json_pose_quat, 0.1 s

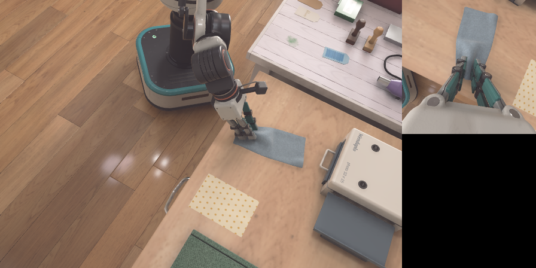R 804 -61 771, 24 44 -86, 87 -49 -1, 18. Camera 1247 -397 1603, -47 22 -86, 26 96 10
{"arm": {"position": [0.804, -0.061, 0.771], "rotation": [0.134, -0.834, -0.487, -0.224], "gripper": 0.018}}

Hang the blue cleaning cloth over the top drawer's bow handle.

{"arm": {"position": [0.803, -0.063, 0.770], "rotation": [0.131, -0.833, -0.488, -0.226], "gripper": 0.009}}
